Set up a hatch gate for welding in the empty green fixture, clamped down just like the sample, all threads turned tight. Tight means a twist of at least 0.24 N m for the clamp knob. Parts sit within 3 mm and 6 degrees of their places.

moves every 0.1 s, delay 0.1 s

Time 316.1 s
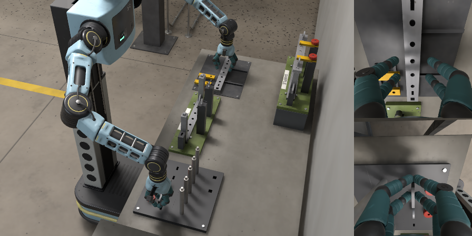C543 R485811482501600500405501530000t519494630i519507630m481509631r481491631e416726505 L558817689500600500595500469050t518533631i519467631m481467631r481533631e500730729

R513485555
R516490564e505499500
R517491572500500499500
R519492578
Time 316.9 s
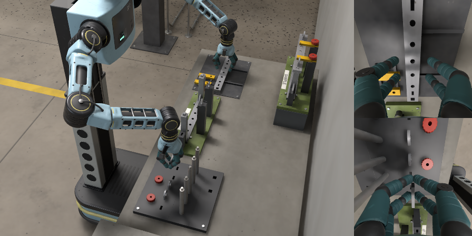C543 R495804524501600499405502530000t519494630i519507630m481509631r481491631e423730506 L558817690500600500595500469050t518533631i519467631m481467631r481533631e500730729

R516492567
R513493559
R511495549
R508497539
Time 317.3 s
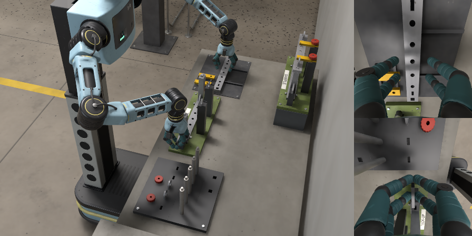C543 R500802545502600499404502530000t519494630i519507630m481509631r481491631e433736510 L559817690500600500595500469050t518533631i519467631m481467631r481533631e500730729

R506499529
R503499519
hold
R500500505
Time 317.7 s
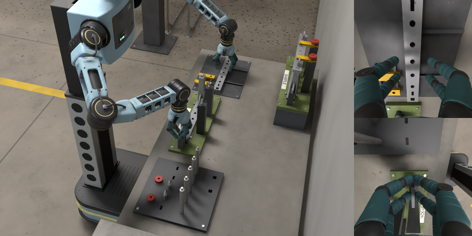C543 R502802554502600500404502530000t519494630i519507630m481509631r481491631e437739513 L559817690500600500595500469050t518533631i519467631m481467631r481533631e500730729

hold
hold
R499499500500500499500
hold
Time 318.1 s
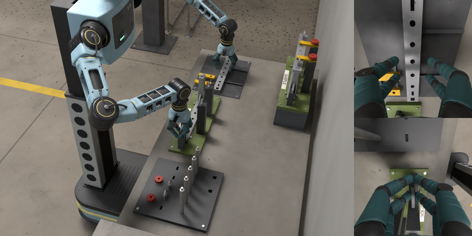C543 R502802555502600500404502529000t519494630i519507630m481509631r481491631e437739513 L559817690500600500595500469050t518533631i519467631m481467631r481533631e500730729

hold
R499501501500500500500
R499503503501501501500
R500504504
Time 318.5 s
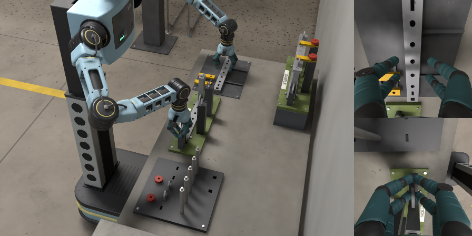C543 R502802555502600500405502530000t519494630i519507630m481509631r481491631e438739513 L559817690500600500595500469050t518533631i519467631m481467631r481533631e500730729

R500504503
R499504502
R499504501
R499505500
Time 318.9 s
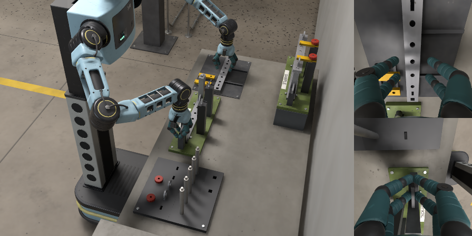C543 R502804556502600500405501530000t519494630i519507630m481509631r481491631e438740514 L559817690500600500595500469050t518533631i519467631m481467631r481533631e500730729

R499504500
R499503500
hold
hold
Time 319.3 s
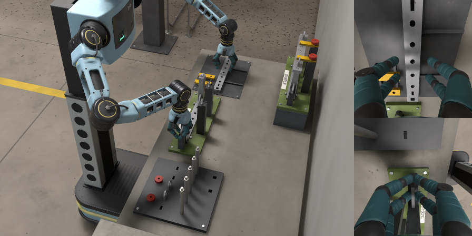C543 R503805556502600500405502530000t519494630i519507630m481509631r481491631e438740514 L559817690500600500595500469050t518533631i519467631m481467631r481533631e500730729

hold
hold
hold
R498500499
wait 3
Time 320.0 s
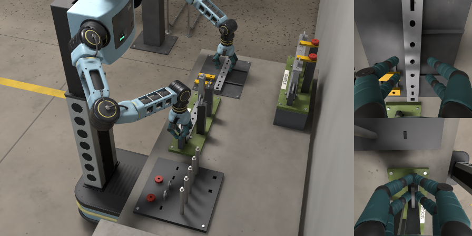C543 R502805556502600500405502530000t519494630i519507630m481509631r481491631e438740514 L559817690500600500595500469050t518533631i519467631m481467631r481533631e500730729

R499502499
R499504499
R499505500
hold
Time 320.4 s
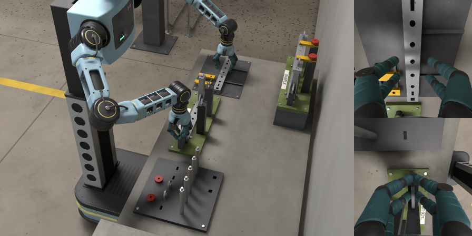C543 R502806556502600500405502530000t519494630i519507630m481509631r481491631e438741514 L559817690500600500595500469050t518533631i519467631m481467631r481533631e500730729

Rt500499500i500500499m500497499r500503499
Rt500494500i500505500m500503499r500497499
Rt500491501i500508501m500506500r500494500
Rt500492501i500508501m500507500r500493500
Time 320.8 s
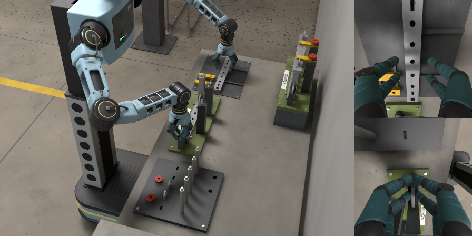C543 R502807556502600500405502530005t519489630i519511630m481511631r481488631e438741514 L559817690500600500595500469050t518533631i519467631m481467631r481533631e500730729

Rr500495500
Rm500503500
Rm500501500
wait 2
R499499499
R500494497
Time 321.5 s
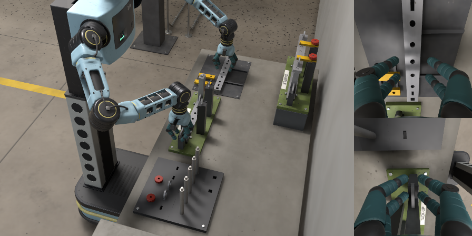C543 R502807556502600500405502530015t519484631i519516631m481516631r481484631e438741514 L559817690500600500595500469050t518533631i519467631m481467631r481533631e500730729

R501489494500499500500
R503481488500495500500
R506475480500488500500
R511472472500475500500
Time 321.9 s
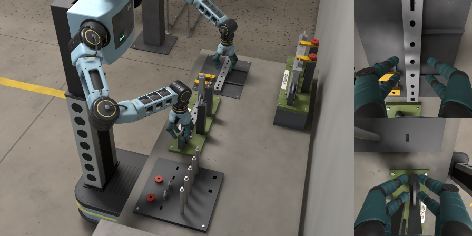C543 R503802553502600501403502526015t519484631i519516631m481516631r481484631e437739513 L559817690500600500595500469050t518533631i519467631m481467631r481533631e500730729

R514471465499462501500t500495500i500505500m500505500r500495500
R517472460499451501500
R518472457499443501500m500504500r500496500
R519473458499442500500t500498500
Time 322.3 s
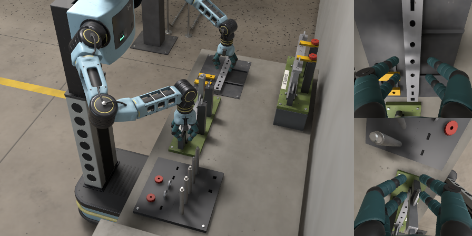C543 R509793542500600501402501480024t519480631i519520631m481520631r481479631e438733510 L559817690500600500595500469050t518533631i519467631m481467631r481533631e500730729

R517474461499445500500
R514479468499457500500
R511486475500469500500
R507493483500482500500
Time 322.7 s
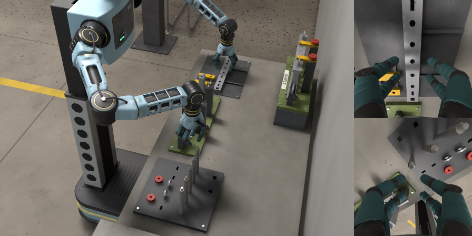C543 R514786531500600500425500434026t519479631i519521631m481521631r481479631e440729510 L559817690500600500595500469050t518533631i519467631m481467631r481533631e500730729

R504496490
hold
hold
hold
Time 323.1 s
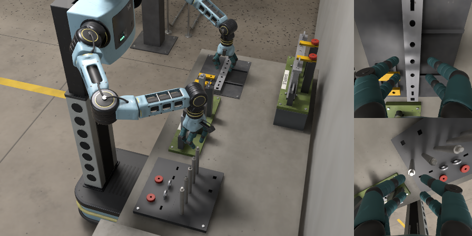C543 R515786528500600501430500429026t519479631i519521631m481521631r481479631e441728510 L559817690500600500595500469050t518533631i519467631m481467631r481533631e500730729

R499500500
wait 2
R499506502499499500500
R500512503
R500518503
R500520502
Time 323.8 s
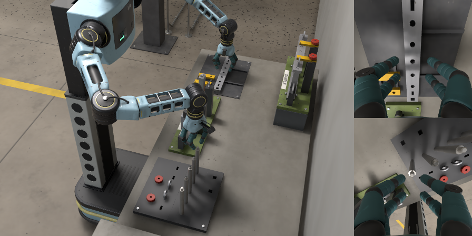C543 R516789529500600500430500428026t519479631i519521631m481521631r481479631e441729510 L559817690500600500595500469050t518533631i519467631m481467631r481533631e500730729

R499519500500500499500
R498517500t500505500i500494500m500494500r500506500
R498512500i500490500m500490500r500511500
R498508500t500506500i500495500m500495500r500507500
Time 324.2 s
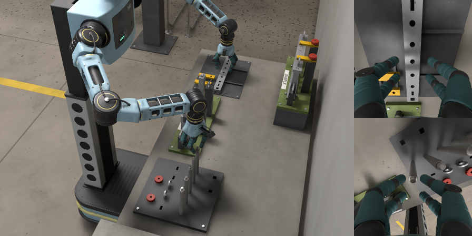C543 R516794529500600500430500428018t519482631i519517631m481517631r481483631e441731511 L559817690500600500595500469050t518533631i519467631m481467631r481533631e500730729

R499504500t500506500i500495500m500495500r500505500
Rt500506500i500499500m500496500r500503500
Rt500509496i500484493m500485494r500515494
Rt500516491i500471484m500474485r500526485
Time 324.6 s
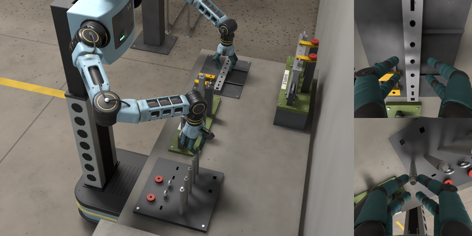C543 R516795529500600500430500428011t519487631i519515632m481510631r481490630e441732511 L559817690500600500595500469050t518533631i519467631m481467631r481533631e500730729

Rt500517490i500469482m500475484r500525484
Rt500516492i500472485m500481489r500519489
Rt500517492m500480488r500519488
R499498500t500518492i500470484m500478487r500521487
R499495500
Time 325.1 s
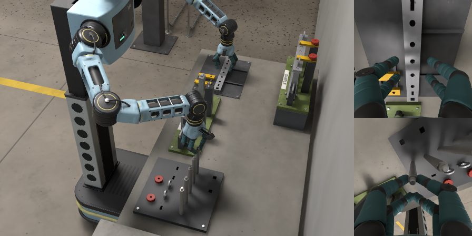C543 R516796529500600500430500428009t519487630i519512631m481505628r481495628e441732511 L559817690500600500595500469050t518533631i519467631m481467631r481533631e500730729

R499491500i500470483
R499485500i500471483m500479487
R499481500t500518492i500472484m500480488r500520488
R499483500t500517492i500473485r500519489
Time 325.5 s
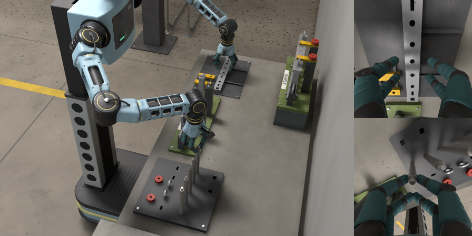C543 R516792529500600500430500428009t519487630i519512631m481505628r481495628e441730511 L559817690500600500595500469050t518533631i519467631m481467631r481533631e500730729

Rt500518491i500471483m500479487r500521487
R499494501i500472484r500520488
hold
hold
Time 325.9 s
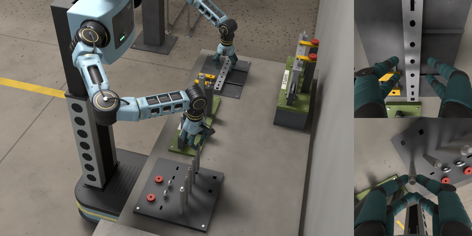C543 R516790529500600500430500428009t519487630i519512631m481505628r481495628e441730510 L559817690500600500595500469050t518533631i519467631m481467631r481533631e500730729

hold
R496498502
R493497505
R486496509
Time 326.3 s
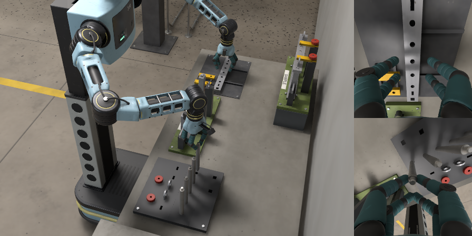C543 R515789529500600500430500428009t519487630i519512631m481505628r481495628e440730510 L559817690500600500595500469050t518533631i519467631m481467631r481533631e500730729

R480495515
R471495521
R464495528
R458496535
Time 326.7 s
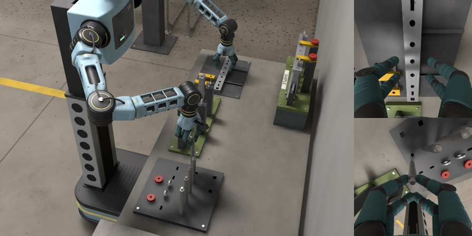C543 R508788535501600500430500428009t519487630i519512631m481505628r481495628e435729508 L559817690500600500595500469050t518533631i519467631m481467631r481533631e500730729

R454497542
R456497550500500501500e490498497
R462497556
R472497562
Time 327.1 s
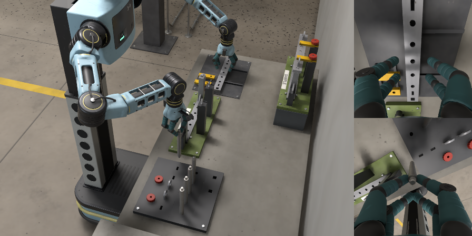C543 R495787549501600499430500428009t519487630i519512631m481505628r481495628e431728507 L558817690500600500595500469050t518533631i519467631m481467631r481533631e500730729

R483496566
R495496570500500501500
R507496573
R518496575
